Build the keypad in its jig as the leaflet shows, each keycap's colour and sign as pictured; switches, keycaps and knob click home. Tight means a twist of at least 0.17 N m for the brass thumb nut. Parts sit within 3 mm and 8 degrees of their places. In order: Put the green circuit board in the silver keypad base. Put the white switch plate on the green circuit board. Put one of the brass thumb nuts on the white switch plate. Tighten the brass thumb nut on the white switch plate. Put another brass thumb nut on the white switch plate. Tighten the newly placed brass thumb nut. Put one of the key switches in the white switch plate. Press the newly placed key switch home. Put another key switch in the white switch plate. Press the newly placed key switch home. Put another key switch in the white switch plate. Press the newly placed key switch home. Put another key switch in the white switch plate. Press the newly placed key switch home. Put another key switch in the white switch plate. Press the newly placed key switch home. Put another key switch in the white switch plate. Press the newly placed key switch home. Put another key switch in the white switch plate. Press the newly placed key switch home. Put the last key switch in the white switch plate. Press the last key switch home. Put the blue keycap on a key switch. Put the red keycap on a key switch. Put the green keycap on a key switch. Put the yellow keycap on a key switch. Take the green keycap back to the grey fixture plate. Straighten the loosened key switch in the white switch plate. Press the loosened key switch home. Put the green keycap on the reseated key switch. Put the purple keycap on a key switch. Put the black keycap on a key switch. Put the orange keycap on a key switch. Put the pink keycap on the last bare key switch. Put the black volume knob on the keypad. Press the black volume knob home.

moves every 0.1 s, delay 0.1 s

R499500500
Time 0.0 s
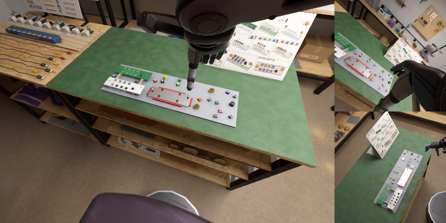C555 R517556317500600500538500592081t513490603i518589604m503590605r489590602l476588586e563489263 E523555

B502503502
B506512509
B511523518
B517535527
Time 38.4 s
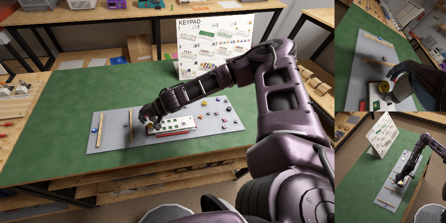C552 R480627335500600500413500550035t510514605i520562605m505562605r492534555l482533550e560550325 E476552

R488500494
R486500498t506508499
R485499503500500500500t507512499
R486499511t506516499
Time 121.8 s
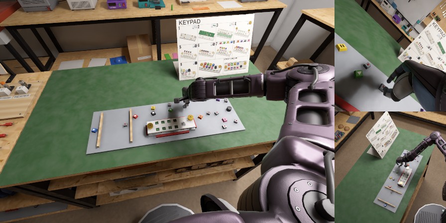C552 R520628365499600504485495599003t513527602i514548603m505537562r491534555l482533549e581557314 E476552

Ri498512503m500500501
R500502500
R500508500
R500512499
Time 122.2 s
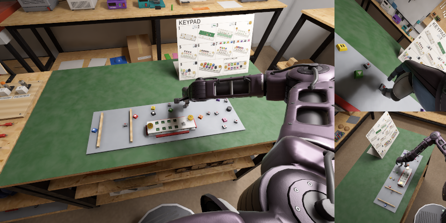C552 R520628365499600504485495599012t513522604i513557605m505537562r492534555l482533550e581558314 E476552

R499511499
R499508499
hold
hold
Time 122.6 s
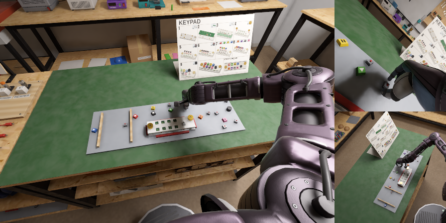C552 R520632365499600504485496599013t513522605i513557605m505537562r492534556l482533550e580560314 E476552

hold
hold
hold
R500499499
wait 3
Rt500506500i500496500
hold
Ri500496500
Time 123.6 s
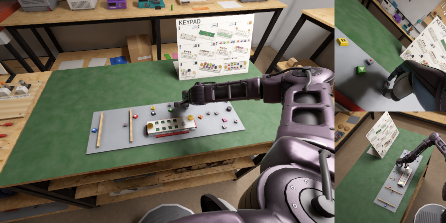C552 R521633365499600504485495599012t513522605i513557605m505537562r492534556l482533550e580560314 E476552

Rt500505500i500495500
Rt499504500i500495500
Rt500503500i500499500
Rt500504498i501496498m500500499r500500499
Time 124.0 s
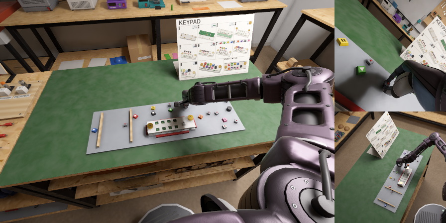C552 R521633365499600504485495599004t513528605i513552606m505537562r492534556l482533550e580560314 E476552

Rt501507497i501492497m500500497r500500497l500500498
R497494497l501500498
R493485493t501508498m500500497
R483479485m500500497r500500498l501500498e497492503
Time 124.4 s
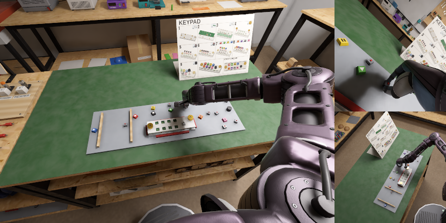C552 R520632365499600504485496599003t513529604i513551605m505537560r492534553l482533549e580559314 E476552

R470482475500499500500r500500498e490493508
R458487465m500500497r500500498l500500498e479499514
R449492458e469504519
R448495456500499500500m500500497r500501498l500500498e459506521
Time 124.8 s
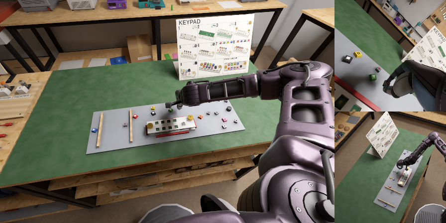C552 R510625356499600505484495599002t513529604i513551605m506537557r492534551l483533547e576557317 E476552

R451497459e455497522
R462499467e456492518
R475501477e466488513
R487502488r499501499l500501499e480490507
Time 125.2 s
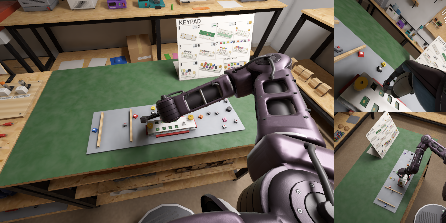C552 R492624341499600505484495599002t513529604i513551605m506537554r492534549l482533545e560557325 E476552

R495501495
hold
hold
hold
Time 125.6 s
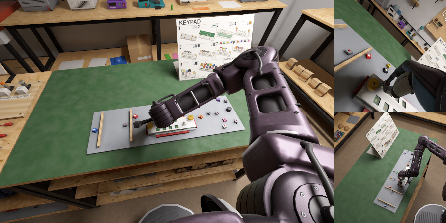C552 R489625338499600505484495599002t513529604i513551605m506537554r491535549l482534544e554555327 E476552

R499502498
R499503497500499500500e498496501
R499503497e494495501
Re496494501
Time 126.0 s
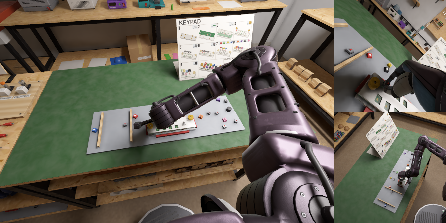C552 R489626338499600504483495598002t513529604i513551605m506537554r491535549l482534544e554555327 E476552

hold
R500501499
R500503498
R500504499
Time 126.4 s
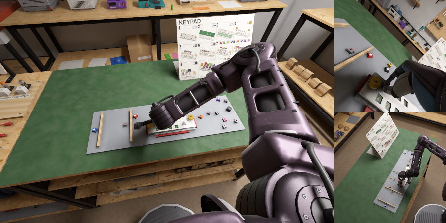C552 R489626337499600504483495598002t513529604i513551605m506537554r491535549l482534544e553553327 E476552

R499502499
hold
hold
Rt501503499i501496499
Rt501500500i500499500
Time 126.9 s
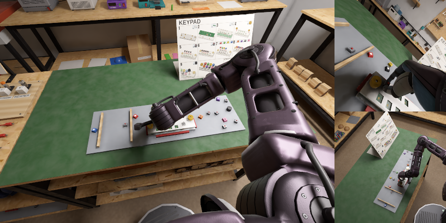C552 R489627337499600504483495598002t513529604i513552605m506537554r491535549l482534544e553554328 E476552

Rt500498500i500502500
Rt500496500i500503500
hold
hold
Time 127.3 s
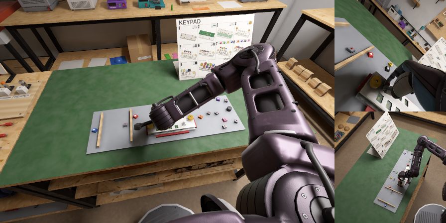C552 R489627337499600504483495598005t513529604i513554605m506537554r491535549l482534544e553554328 E476552

Ri500499500
Rt500496501
R499497499
R499490499
R500486496499500499500t500496501m500500501r500500501l500500501e501489500
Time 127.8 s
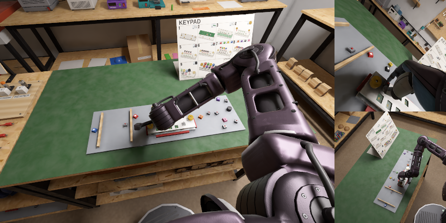C552 R489627337499600504483496598006t513526604i513554605m506537554r491535549l482534544e553554327 E476552

R501489491496500499500t500499500i499500500m500499503r500498502l500500502
R501495489495500499500i500501500m500500506r501498503l500499503e498487500
R501501491r501498503e497490501
R500504494m500500504r500500502l500500502e494494501
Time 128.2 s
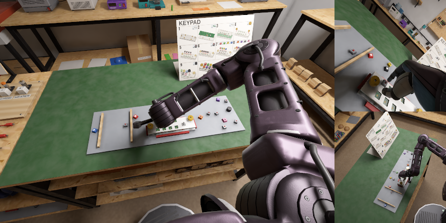C552 R489623335500600500483500598009t513524605i513554605m506536557r491534550l482534546e553550327 E476552

R500507497r500500502l500500502
R501510499m500500502r500500502
R502512499
R502513499i499501500r500501502l501499502
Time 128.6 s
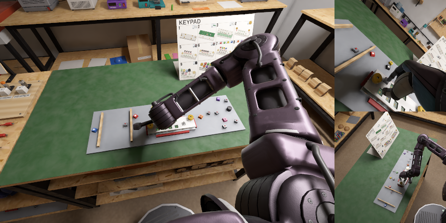C552 R490624334499600500482500598009t513524604i513554605m506536561r492533553l482533548e552548328 E476552

Ri499502501
hold
hold
R501502498t500497500i499506502
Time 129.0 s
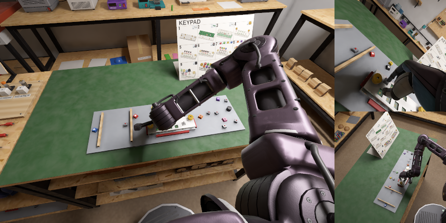C552 R489625335499600502482498598008t513524604i513553604m506536562r492534555l482532550e552549329 E476552

R499494498i499507502
R495492500t500498500
R487491501e487492502
R474495502501500500500i500499499e468488504
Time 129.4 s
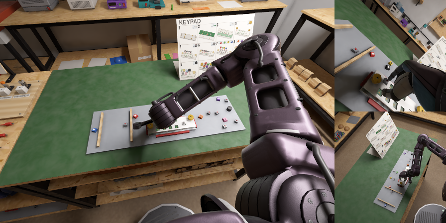C552 R489623334500600500483500598014t512522604i512559606m506537562r492534555l482532550e552548328 E476552

R460499504502500500500i500498499e454491505
R449503507503500500500e447495504
R443504507i500499500e440496499
R446506507502500501500e445499496
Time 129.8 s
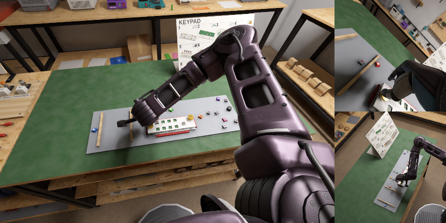C552 R476622336500600502483498598013t512522604i512558605m506537562r492534555l482532550e536545329 E476552

R452507506503500501500e454505494
R467509504
R480511502
R491508500
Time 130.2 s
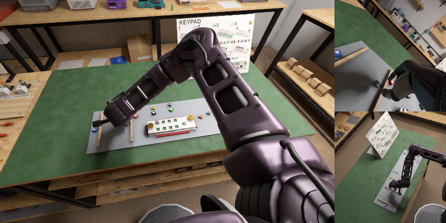C552 R457625338499600504483496598013t512522604i512557605m506537562r492534555l482532550e518546327 E476552

hold
hold
hold
hold
hold
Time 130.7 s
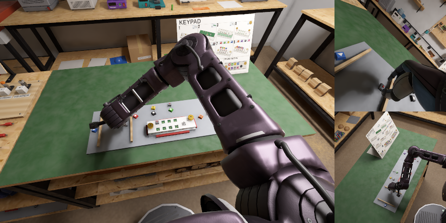C552 R455627339499600504483495598013t512522604i512557605m506537562r492534555l482532550e515548327 E476552

R500500499
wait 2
R499505498
R499511498500501500500
R499513498
R499511499501501500500
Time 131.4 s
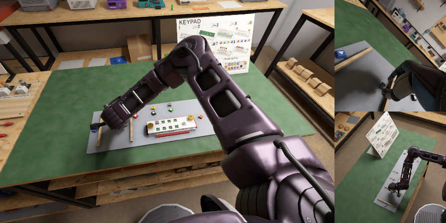C552 R455629339499600504483496598013t512522604i512557605m506537562r492534555l482532550e515550327 E476552

R499506499
R499502499
hold
hold
hold
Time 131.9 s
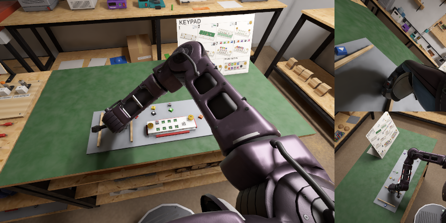C552 R455632339499600505484495599013t512522604i512557605m506537562r492534555l482532550e514552327 E476552

Rt500505500i500495500
hold
Ri501494500
Rt500504500i501494500
Rt500504500i501495500
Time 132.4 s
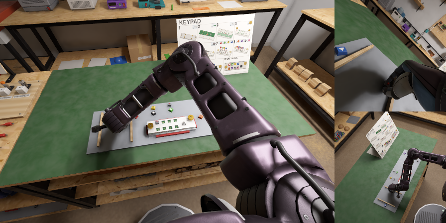C552 R455632339499600505484495599006t513526604i513552606m506537562r492534555l482532550e514552327 E476552

Rt500501500i500498500
Rt501504499i501495498l500501499
Rt501507498i501492497m500500497r500500497l500500498
R500499499
R503493499t500509498i501491498l501500498
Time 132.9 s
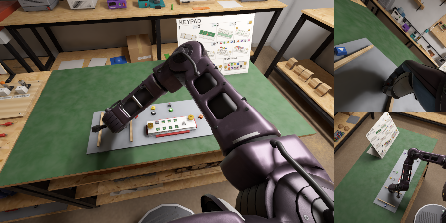C552 R455632339499600505484495599004t513527605i513550605m506537561r492534555l482533549e514552327 E476552

R509486499m500500497r500500498l501500498
R520482498r500500498e519482504
R532482499t501508497m500500497r500500498l500500498
R544483499
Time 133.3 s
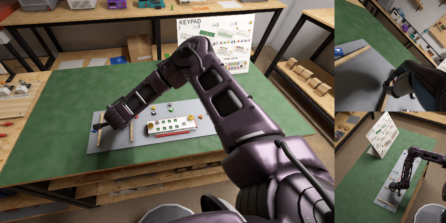C552 R458628339499600505484495599003t512528605i513550606m506537557r492534552l483533547e518549328 E476552

R552484499m500500498r500501498l500500498e551482504
R556487499e553485500
R555489499500499499500e554488496
R548495498e549495494
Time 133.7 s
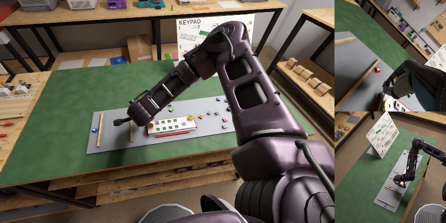C552 R477622339499600505484495599003t512527604i513549606m506537555r492535549l483533545e536542329 E476552

R539499498t501508498m500501499r499501499l500501500e542497494
R527508499e527503496
R516514499
R506513499
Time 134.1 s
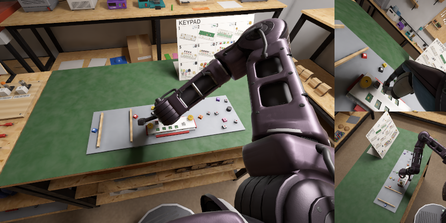C552 R493622339499600505483495598004t512527604i513549606m506538554r491535549l482533545e552541327 E476552

R502506499
R500500500500500500500l500501499
hold
R499499499
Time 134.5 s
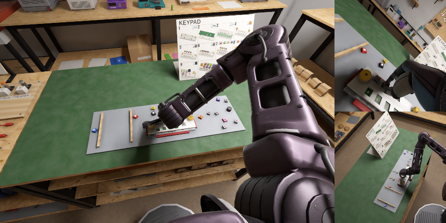C552 R496626339499600505483495598004t512527604i513549606m506538554r491536548l482534544e554544327 E476552

hold
hold
R498499499
hold
hold
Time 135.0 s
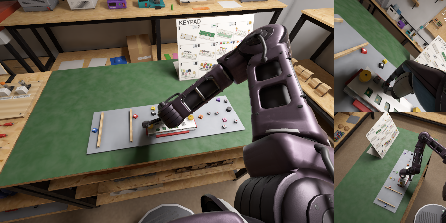C552 R495625339499600505483495598004t512527604i513549606m506538554r491536548l482535544e553544327 E476552

R499500499
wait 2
R500500499500502500500
R500502500500503500500
R500503500
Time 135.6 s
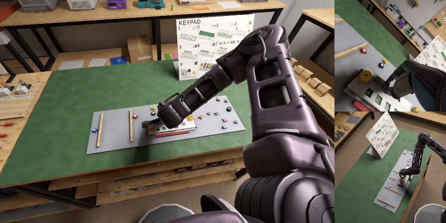C552 R495626339499600505484495599004t512527604i513549606m506538554r491536548l482535544e553544327 E476552

R500503499
R500503499
R500503499
hold
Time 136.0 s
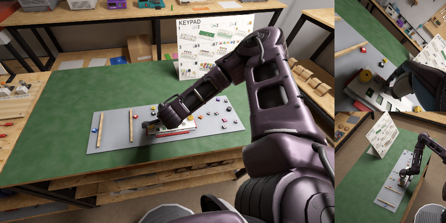C552 R495627339499600505485495599004t512527604i513549606m506538554r491536548l482535544e553545327 E476552

hold
Rt502506499i501494498
Rt500502499i500498499
Rt500499500i500501500
Rt500496500i500503500
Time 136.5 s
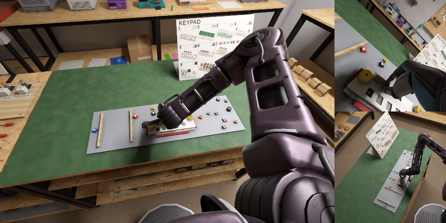C552 R495627339499600505485495599004t512527604i513550606m506538554r491536548l482535544e553545327 E476552

Rt500495500i500504500
Rt500495500
hold
Rt500495501
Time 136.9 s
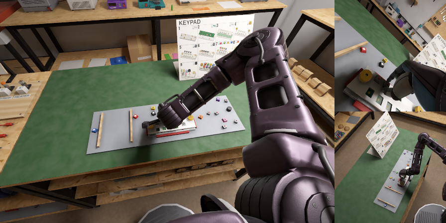C552 R495627339499600505485495599008t512525604i513554606m506538554r491536548l482535544e553545327 E476552

R499500499t500495501
R499494498t500494501
R499488497t500494501
R500487493497500500500t500500501i499502500m500500502r500500502l500500501
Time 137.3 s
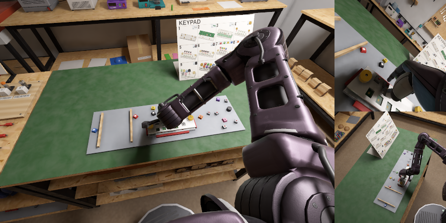C552 R495626339499600505485495599012t512522604i513554606m506538554r491536548l482535544e553545327 E476552

R501492487495500499500t500503500i499501499m500499504r500500503
R501498488m500500504r500498505l500499505e499496499
R500502491498500500500t500503500m499499505r500499503e498499500
R500506496t500502500m499500504l500500503
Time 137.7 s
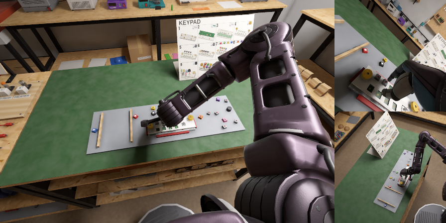C552 R496623335500600501486499599012t512522605i512555605m506537557r491535551l482534545e554542327 E476552

R500508498i500499500m500499503r500500502l500500501
R501510499m500500502l501500501
R502513498
R502513499i500501501r500500501
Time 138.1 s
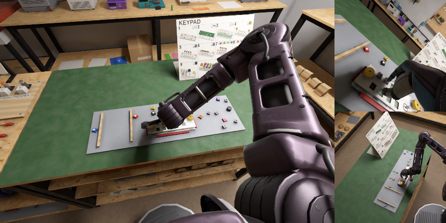C552 R496624335499600501485499599009t512524605i513554605m505536561r491534554l482534549e554543327 E476552

Rl500499501
hold
Ri500502502
hold
R501507497t500498500i499506502
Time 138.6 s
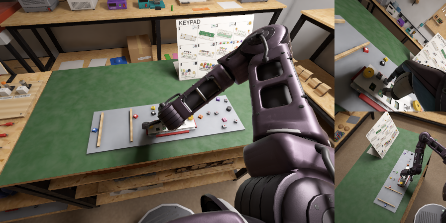C552 R496625336498600502485497599008t512524605i513553604m505536562r491534555l482533550e554544328 E476552

R500499497i499507502
R501494499497501498500i499507502
R504492502499502499500
R512492504500505500500i500500499e511491496
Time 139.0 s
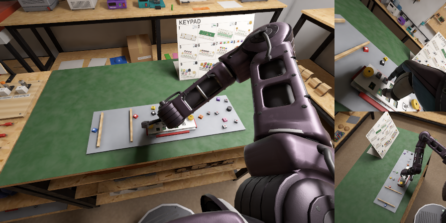C552 R496623335500600500486500599014t512522605i512560607m505537562r491534555l482533550e555542326 E476552

R522494507501508500500i500497499
R534497512501512500500i500497499
R546498517501516500500
R556499521501520499500
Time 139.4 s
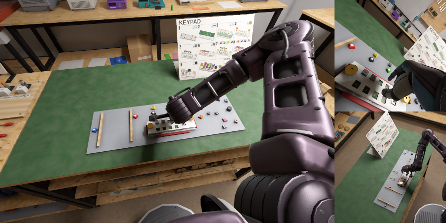C552 R506621339499600501498499600013t512522605i512557606m505537562r491534555l482533550e562541324 E476552

R562500523502522499500
R561502523502523499500e547516472
R559503522502522499500e540520472
R553505519502519499500e530515476
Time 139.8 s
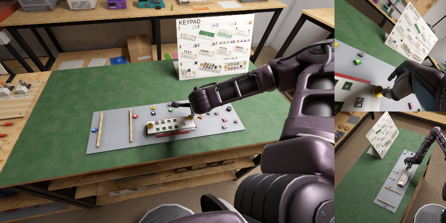C552 R530622348500600503528497596013t512522605i512557606m505537562r491534555l482533550e580544315 E476552

R543507516502516499500e522511482
R530510512501511499500e513510489
R519514507501507499500
R509513503501504499500
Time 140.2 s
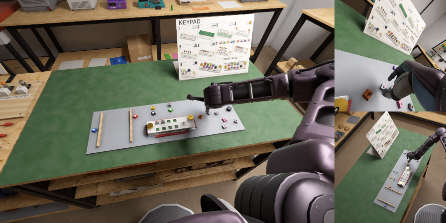C552 R546625354502600504546496589013t512522605i512557606m505537562r491534555l482533550e589550307 E476552

R503507501
hold
hold
hold
R499506499
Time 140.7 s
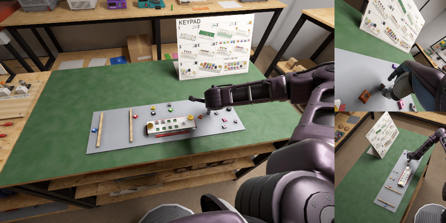C552 R548628355503600504548495588013t512522605i512557606m505537562r491534555l482533550e589551308 E476552

R499511499
R499513499e498508501
R499510500e500507500
R499506499e501506499
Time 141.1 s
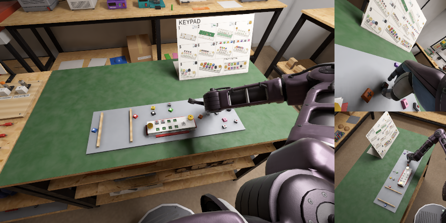C552 R547631355503600504548495588013t512522605i512557606m505537562r491534555l482533550e588552308 E476552

Re500502500
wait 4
R500500500
hold
hold
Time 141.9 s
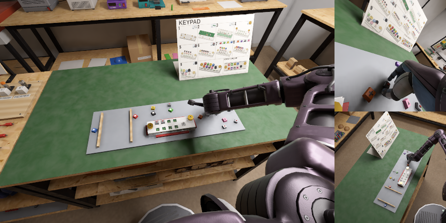C552 R547633355503600504548495588013t512522605i512557606m505537562r491534555l482533550e588554309 E476552

hold
Rt500506500i501493500
hold
Rt500506500i501492500
Rt500506499i501492499
Rt500504499i500495499
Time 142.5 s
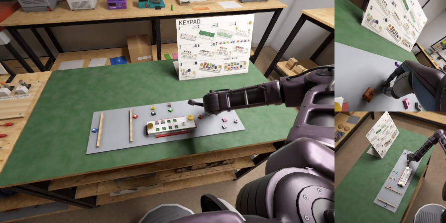C552 R548633355502600504548495588005t512526605i513551606m505537562r491534555l482533550e588554309 E476552

Rt501508497i501491497m500500498r500500499l500501498
R498493499500499500500t501508497m500500497r500500498l501500498
R495479498500498500500t501510498i502490497
R488471496500495500500t501510498m500500497r500500498l501500498
